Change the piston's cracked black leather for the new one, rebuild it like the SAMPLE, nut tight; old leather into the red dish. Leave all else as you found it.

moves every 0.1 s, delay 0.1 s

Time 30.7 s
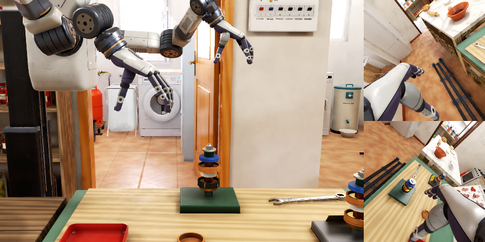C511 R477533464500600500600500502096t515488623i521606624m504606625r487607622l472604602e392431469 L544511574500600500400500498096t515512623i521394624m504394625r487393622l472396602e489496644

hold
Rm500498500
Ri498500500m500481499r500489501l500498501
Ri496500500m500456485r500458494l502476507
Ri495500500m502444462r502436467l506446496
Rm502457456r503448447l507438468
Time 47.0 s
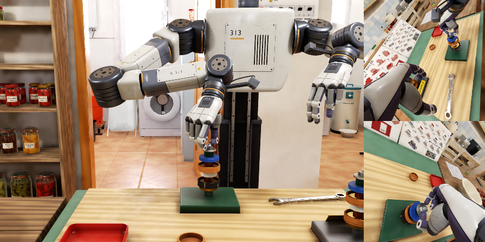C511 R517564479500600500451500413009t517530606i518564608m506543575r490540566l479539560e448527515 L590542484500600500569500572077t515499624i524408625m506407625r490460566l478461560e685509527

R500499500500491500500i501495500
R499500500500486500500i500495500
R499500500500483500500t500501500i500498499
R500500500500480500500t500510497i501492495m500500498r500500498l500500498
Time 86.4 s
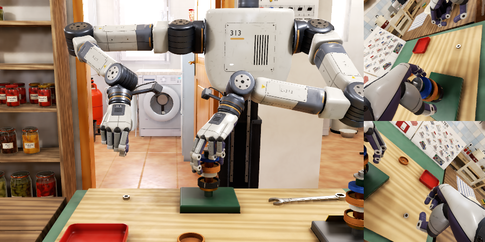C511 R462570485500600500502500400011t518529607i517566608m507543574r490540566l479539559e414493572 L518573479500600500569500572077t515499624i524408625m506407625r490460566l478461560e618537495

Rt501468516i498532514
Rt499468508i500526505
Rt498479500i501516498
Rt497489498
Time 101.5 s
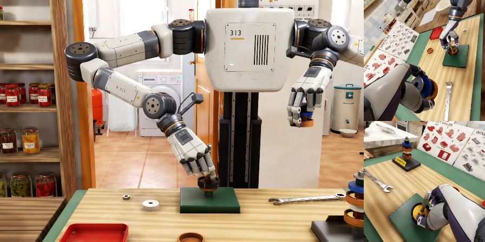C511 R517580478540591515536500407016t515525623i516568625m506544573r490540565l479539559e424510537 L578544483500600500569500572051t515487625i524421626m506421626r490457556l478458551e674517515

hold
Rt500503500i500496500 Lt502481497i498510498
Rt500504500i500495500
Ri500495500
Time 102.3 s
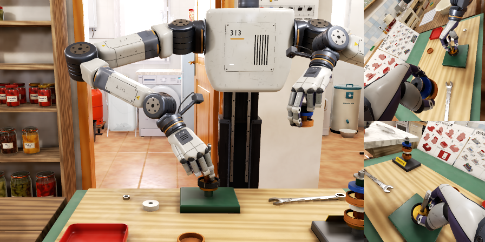C511 R517580478540591515536500407011t515527624i516561626m506544574r490540566l479539559e424510537 L578544483500600500569500572051t516487625i524421625m506421626r490457556l478458551e674517515

R500497500t501518494i502485494
R500490500t501519494i502484494m500500497r500500497l501500498
R501480500t502518495i503483494m500500497r500500497l501501498
R501469500t502517495m500500497l501501498
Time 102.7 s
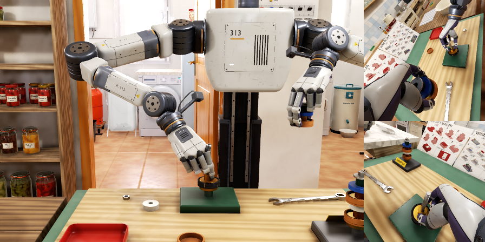C511 R517578478540591515536500407008t515530624i515561625m506544570r490540562l479539556e424510538 L578544483500600500569500572051t516487625i524421625m506421626r490457556l478458551e674517515

R500461500m500500497r500500497l500500498
R500457500m500500497l500500498
R500455500 Lt500482497
R500455500t503517495m500500497r500501498l500501498
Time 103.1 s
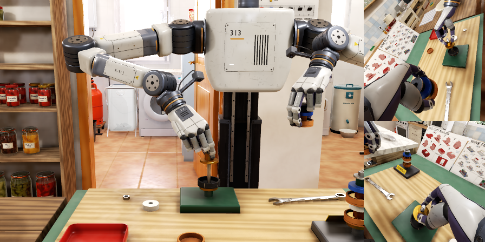C511 R517563478540591515536500407008t515530624i516561625m506544567r490540559l479540553e422504539 L578544483500600500569500572051t516487625i524421625m506421626r490457556l478458551e674517515

R500459497500501500500
R498465491500504500500m500500497r500501498e500484497
R496476482500509500500e503491493
R493490472500515500500m500501498r499501499l500501499e504497490
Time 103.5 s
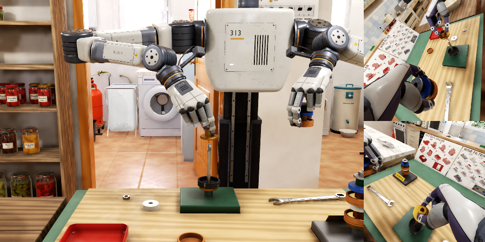C511 R517548476540591514533500406008t515529624i516561625m506544564r490541557l479541552e421498540 L578544484500600500569500572051t515487624i524421625m506421626r490457556l478458551e674517515

R492502466501519500500
R491509464500520500500
R491513463500517500500r500501499
R491520461500511500500
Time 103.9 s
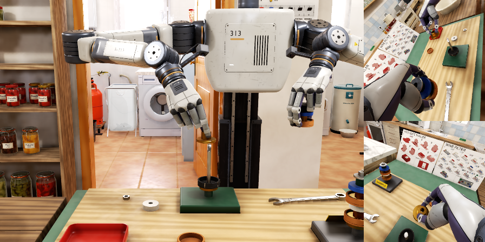C511 R514549462542591504509500400009t515529624i516561625m506545562r490542557l478542551e423499535 L578544483500600500569500572051t515487624i524421625m506421626r490457556l478458551e674518515

R491526459
R490533457
R489536456e516512479
R489538456e518512478
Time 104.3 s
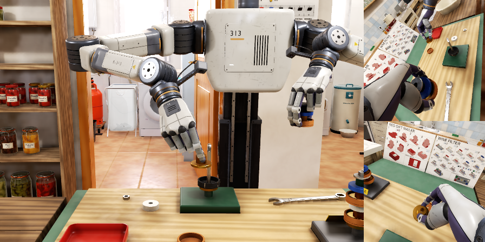C511 R510560446542591502502501400009t515529624i516561625m506545562r490542556l478542551e428504527 L578544483500600500569500572051t515487624i524421625m506421626r490457556l478458551e674517515

R490537457e520513478
R491536460e521514479
R492533467e520513481
R494528477
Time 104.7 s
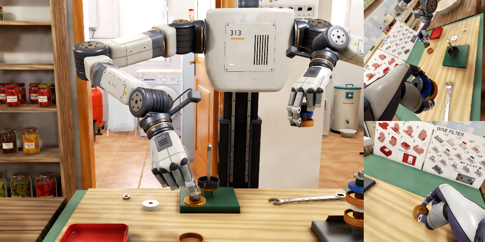C511 R506574429542591502502501400009t515529624i516561625m506545562r490542556l478542551e436509518 L578544483500600500569500572051t515487624i524421625m506421626r490457556l478458551e674517515

R496525488
R498523495
R500517498
R500509499
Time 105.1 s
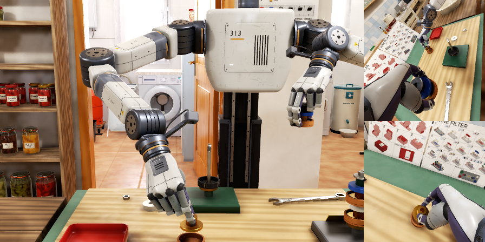C511 R504585424542591502502501400009t515529624i516561625m506545562r490542556l478542551e441513514 L578544483500600500569500572051t515487624i524421625m506421626r490457556l478458551e674517515

hold
hold
R500499501
hold
hold
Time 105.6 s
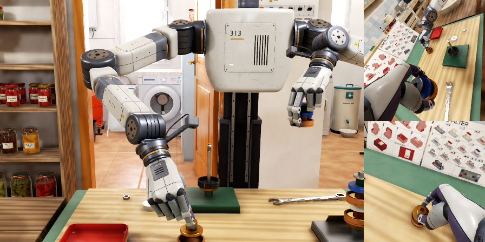C511 R504586424542591501502500400009t515529624i516561625m506545562r490542556l478542551e442515514 L578544483500600500569500572051t515487624i524421625m506421626r490457556l478458551e674517515

R500501500
R500503501
R499505501
R499505501
R499506500
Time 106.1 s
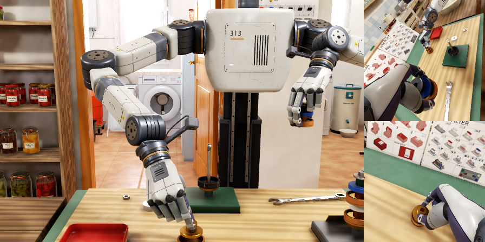C511 R504587424542591501502500400009t515529624i516561625m506545562r490542556l478542551e442515514 L578544483500600500569500572051t515487624i524421625m506421626r490457556l478458551e674517515

R500506500
R500505500
R500505500
R500505500
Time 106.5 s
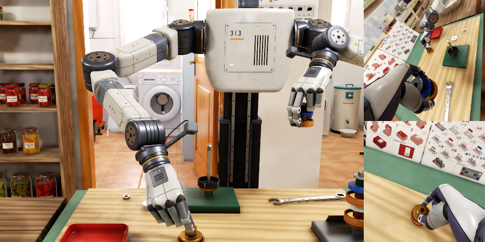C511 R504590424542591502502501400009t515529624i516561625m506545562r490542556l478542551e442517514 L578544483500600500569500572051t515487624i524421625m506421626r490457556l478458551e674517515

R500506500
R500505500
R500506501
R500504501
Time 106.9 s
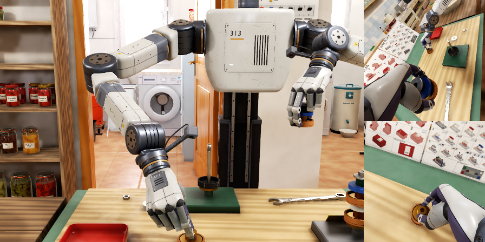C511 R504592424542591501502500400009t515529624i516561625m506545562r490542556l478542551e443518514 L578544483500600500569500572051t515487624i524421625m506421626r490457556l478458551e674517515

hold
R499500500
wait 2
R500501500t502514496i502488496r500501500
Rt501505499i501496499r500501500
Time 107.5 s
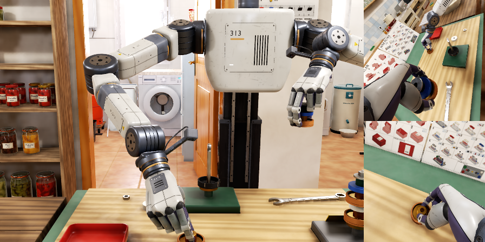C511 R504593424542591501502500400009t516529624i516561625m506545562r490543556l478542551e443518514 L578544484500600500569500572051t515487624i524421625m506421626r490457556l478458551e674517515

Rt500499500i500501500r500499500
Rt500497500i500503500r500499500
Rt500496500i500503500
hold
Rt500499500i500503500m500499502r500500501l500499501
Ri499502500m500499506r500498503
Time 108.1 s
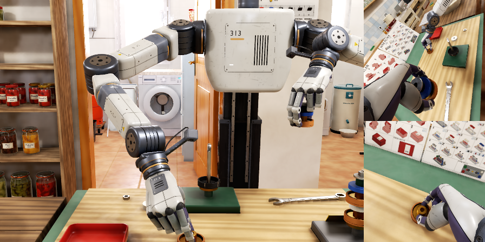C511 R504593424542591501502501400015t516525624i516565626m506545562r490542556l478542551e443519514 L578544483500600500569500572051t515487624i524421625m506421626r490457556l478458551e674517515

R500499500i499502500m500500507r500499506l500498505
R500496500t499501500m500499504l500499504
R500494500m500498504r500500503l501498504
R500491500m500499505r500500502l501499504
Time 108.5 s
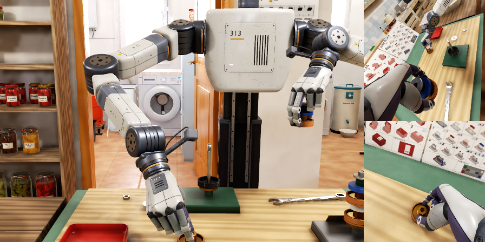C511 R504593424542591501502500400016t516526624i515568626m506544568r490540561l478540555e443518514 L578544483500600500569500572051t515487624i524421625m506421626r490457556l478458551e674517515

R500491500m500500505r500500502l501500504
Rr500500502
R500498501r500500502
Rr500500502
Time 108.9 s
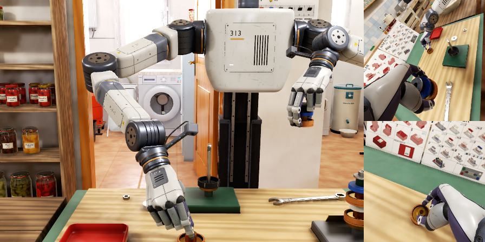C511 R504590424542591501502500400014t515526624i515568626m506543573r490540564l479539559e442517514 L578544484500600500569500572051t515487624i524421625m506421626r490457556l478458551e674517515

hold
R500500500
R497494500t500488500i500512500e498494500
R493485501t500476500i500523500e492488504
R490478508499499500500i500522500 Lt500481497i500509499
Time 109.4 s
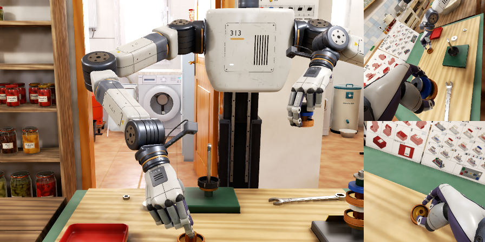C511 R503588424542591501502501400023t515521624i515573626m506543574r490540566l479539560e442516514 L578544483500600500569500572051t515487624i524421625m506421626r490457556l478458551e674517515

R492479521500496500500
R494483535500492500500
R496486546500489500500
R497489553500488500500
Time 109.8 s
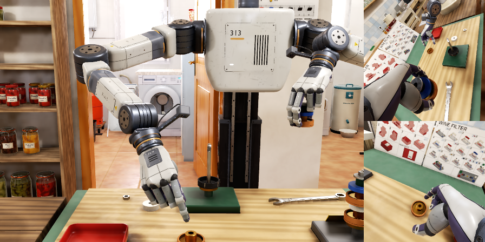C511 R500581434542591504509500400050t515502624i515591626m506543574r490540566l479539560e435511520 L578544483500600500569500572051t514487624i524421625m506421626r490457556l478458551e674517515

R498490555500488500500e476486531
R499490555500488500500
R500490555501488500500
R503492551501489500500
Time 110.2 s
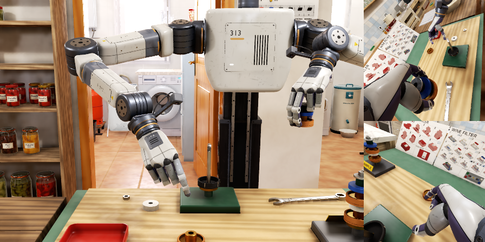C511 R500576455540591510525499403050t515502624i515591626m506543574r490540566l479539560e425506533 L578544483500600500569500572051t514487624i524421625m506421626r490457556l478458551e674517515

R509494544501490499500
R517497534500493499500 Lt502481497
R523500525
R526501518
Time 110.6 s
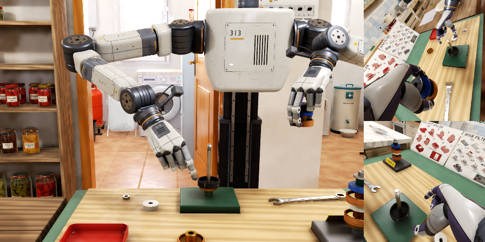C511 R504574472539591514536499407050t515502624i515591626m506543574r490540566l479539560e421504542 L578544484500600500569500572051t514487624i524421625m506421626r490457556l478458551e674517515

R526502513
R520501508
R510501504
R503500501
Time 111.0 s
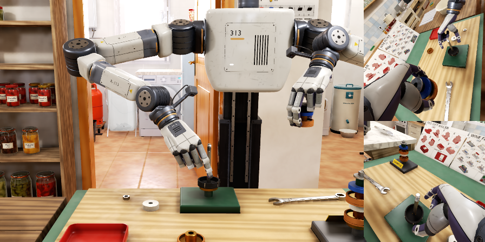C511 R513575476539591515536499407050t515502624i515591626m506543574r490540566l479539560e422507540 L578544483500600500569500572051t515487624i524421625m506421626r490457556l478458551e674517515

hold
Lt503481497i498509499
R500501500
R503508501
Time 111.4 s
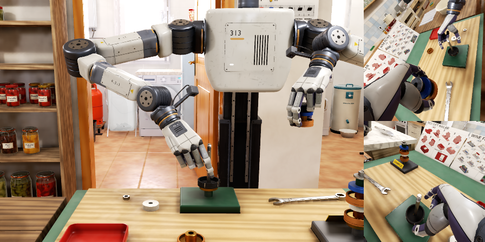C511 R514575477540591515536499407050t515502624i515591626m506543574r490540566l479539560e422507540 L578544483500600500569500572051t515487624i524421625m506421626r490457556l478458551e674517515

R506515503
R507518504
R507516503
R506514503
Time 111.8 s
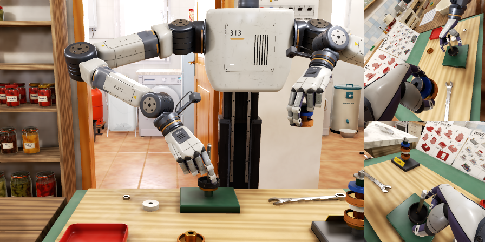C511 R516580478540591515536500407050t515502624i515591626m506543574r490540566l479539560e423510539 L578544483500600500569500572051t516487624i524421625m506421626r490457556l478458551e674517515

R505511502 Lt500482497
Re503500495
R501502500
hold
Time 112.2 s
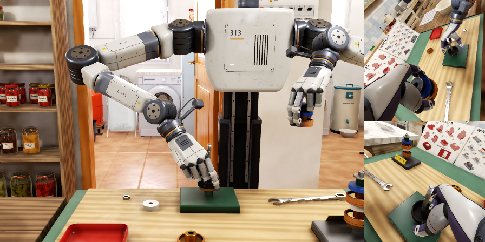C511 R517584478540591515536499407050t515502624i515591626m506543574r490540566l479539560e425513538 L578544483500600500569500572051t516487624i523421625m506421626r490457556l478458551e674517515

R500500501501499500500
hold
R500500500
hold
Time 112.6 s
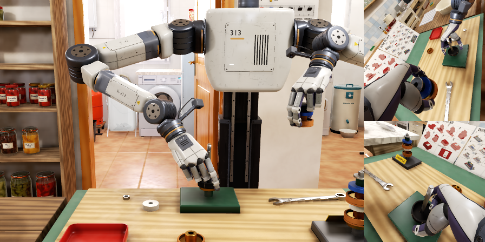C511 R517584478539591516537500407050t515502624i515591626m506543574r490540566l479539560e425512537 L578544483500600500569500572051t516487624i523421625m506421626r490457556l478458551e674517515

Rt500506500i500497500
hold
Ri500497500
Rt500505500i500497500
Rt500505500i500496500
hold
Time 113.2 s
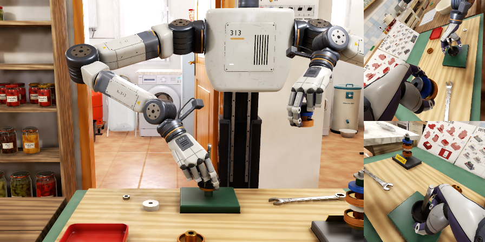C511 R517584478539591516537500407043t515508624i515588626m506543574r490540566l479539560e425512537 L578544483500600500569500572051t516487624i523421625m506421626r490457556l478458551e674517515

Rt500499500i500496500
Ri500496500 Lt499482497i500510499
Ri500496500
Ri500496500
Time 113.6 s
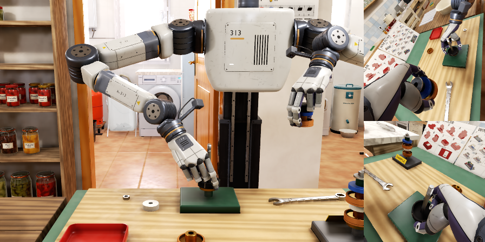C511 R517584478539591516537500407039t515510624i515583626m506543574r490540566l479539560e425512537 L578544484500600500569500572051t515487624i524421625m506421626r490457556l478458551e674517515

Ri500496500
Ri500495500
Rt500501500i500499500 Lt502481498i499509499
Rt501509500i501494499m500500499r500500499l500500499
Rt501515499i501488498m500500497r500500497l500500497
Rt501519498i501483497
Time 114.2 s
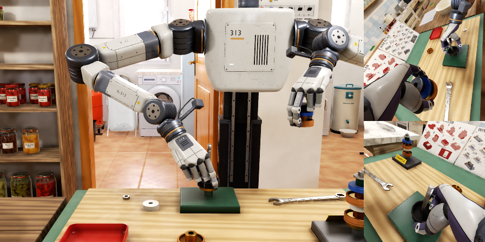C511 R517584478539591516537500407037t515509624i515579626m506543574r490540566l479539560e425512537 L578544483500600500569500572051t514487624i524421626m506421626r490457556l478458551e674517515

R500496500m500500497r500500497
R500491500t501519498i502482497m500500497r500500497l501501498
R500482500i502482497m500500497l501501498 Lt503481497
R500473500m500500497r500500497l501501498
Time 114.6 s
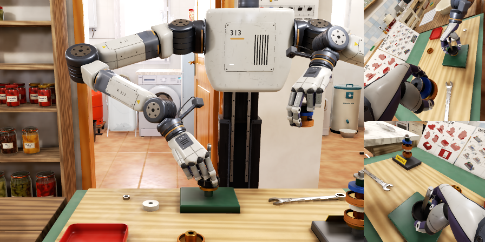C511 R517583478539591516537500407033t515512624i515577625m506543570r490540562l479540556e424511537 L578544483500600500569500572051t514487624i524421626m506421626r490457556l478458551e674517515

R500465500m500500497r500500497l500500498
R500460500
R500457500m500500497r500501497l500500498
R501457500500500500500
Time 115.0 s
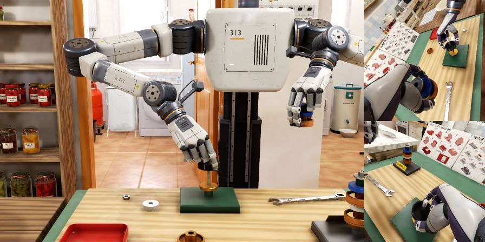C511 R517570478539591515536500407032t515513624i515577625m506543566r490540559l479540554e422506538 L578544483500600500569500572051t516487624i524421626m506421626r490457556l478458551e674517515

R498457498
R495459496m500501498r499501499l500501499
R486469487
R473487476
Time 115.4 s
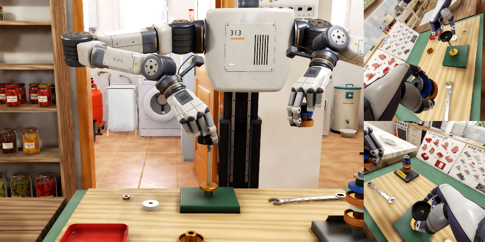C511 R517553477539591515536500407033t515513624i515576625m506544564r490541557l479541552e421500540 L578544483500600500569500572051t516487624i524421626m506421626r490457556l478458551e674517515

R463502468500502500500m500501500r500502499l500501499
R461509466500504500500
R464513469500509500500
R467515472500514500500
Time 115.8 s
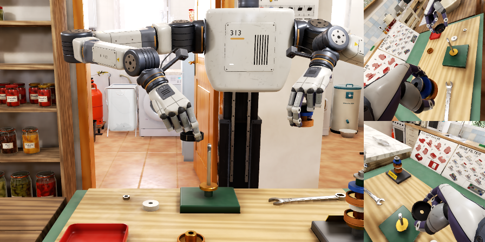C511 R504551467540591515534500406033t515513624i515576625m506545563r490543556l478542551e420499542 L578544483500600500569500572051t516487624i524421626m506421626r490457556l478458551e674517515

R468517474500518500500
R469518475499520501500
R469518475499520501500e500501500
R470518475500520500500
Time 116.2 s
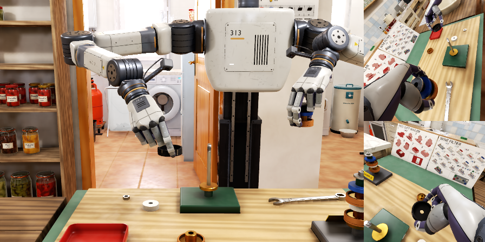C511 R491558456542591506513500401033t515513624i515576625m506545563r490543556l478542551e420500543 L578544484500600500569500572051t516487624i524421626m506421626r490457556l478458551e674517515

R471518475500520500500
R471518475500520500500
R470518475499520500500
R470518475499520501500
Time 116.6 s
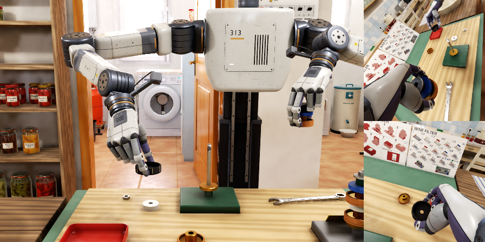C511 R479565445542591494486500401033t515513624i515576625m506545563r490543556l478542551e420502542 L578544483500600500569500572051t516487624i524421626m506421626r490457556l478458551e674517515

R470518475500520501500
R471518475500520500500
R471518475500520500500
R471518475499520500500
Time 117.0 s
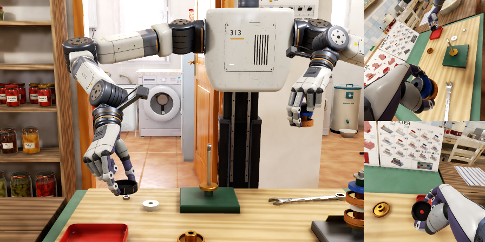C511 R467572435539591483459500409033t515513624i515576625m506545563r490543556l478542551e423506538 L578544483500600500569500572051t516487624i524421626m506421626r490457556l478458551e674517515

R473519477500518501500e511511484
R478521481500515501500e511510485
R486523487500511501500
R492524494
